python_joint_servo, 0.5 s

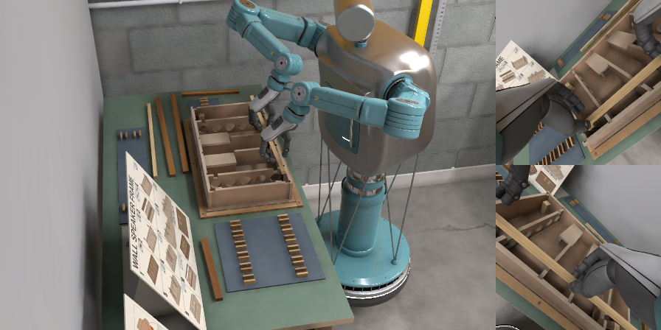R joints 125 17 -100 121 82 -89 119, 430 -29 108, -13 7 -99, 95 -27 -15, 6, tips 14 36 124, 19 56 125, 5 57 125. L joints 134 45 -110 119 88 -67 57, 486 154 136, -17 5 -98, -94 29 18, 22, tips 15 -28 125, 21 -65 126, 4 -65 125. Torso joints 216. Base. Camera 1235 1379 1197, -37 -70 -61, -89 46 1
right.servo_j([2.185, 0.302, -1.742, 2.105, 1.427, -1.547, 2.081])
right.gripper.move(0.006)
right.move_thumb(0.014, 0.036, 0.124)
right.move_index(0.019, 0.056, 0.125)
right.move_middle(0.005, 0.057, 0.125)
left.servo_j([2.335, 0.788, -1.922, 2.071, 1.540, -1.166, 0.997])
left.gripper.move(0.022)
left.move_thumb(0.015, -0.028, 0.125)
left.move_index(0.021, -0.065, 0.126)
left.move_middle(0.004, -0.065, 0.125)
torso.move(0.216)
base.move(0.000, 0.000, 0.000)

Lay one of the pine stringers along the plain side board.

right.servo_j([2.174, 0.289, -1.757, 2.103, 1.408, -1.552, 2.114])
right.gripper.move(0.000)
right.move_thumb(0.017, 0.070, 0.107)
right.move_index(0.020, 0.034, 0.114)
right.move_middle(0.004, 0.045, 0.119)
left.servo_j([2.280, 0.793, -1.948, 2.095, 1.459, -1.130, 1.035])
left.move_index(0.021, -0.066, 0.126)
